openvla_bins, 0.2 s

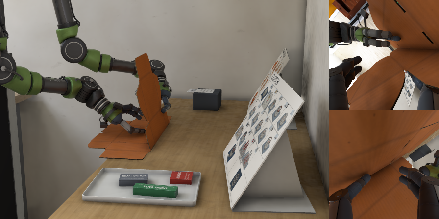R -89 50 1765, 82 33 46, -14 -67 73, 63, tips 0 -39 146, 12 41 146, -12 41 146. L -48 -33 1809, -27 37 -89, 78 63 2, 98, tips 0 57 146, 12 -57 147, -12 -57 147. Base. Camera 1367, -1 -97 -23

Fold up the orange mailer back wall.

128 128 128 128 128 128 161 128 128 128 128 128 128 128 128 128 113 136 133 130 129 131 190 128 128 128 128 128 128 128 128 128 128 128 128
